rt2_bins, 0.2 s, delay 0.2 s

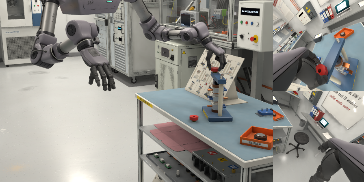R 503 -367 313, 0 0 -100, 100 0 0, 96, tips 15 -12 123, 26 105 124, 5 106 125, -16 106 122, -40 102 103. L 451 467 241, 0 1 -100, -97 -24 0, 32, tips 24 -21 124, 22 -69 125, 5 -67 125, -12 -43 55, -28 -40 50. Base. Camera 1614 -1287 657, -69 68 -25, 71 71 -1

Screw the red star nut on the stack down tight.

0 128 128 128 128 128 128 0 128 128 128 128 128 128 128 128 128 128 128 128 128 128 128 128 128 128 129 128 148 213 127 128 128 128 128 128 128 128 128 128 128 128 128 128 128 128 128 128
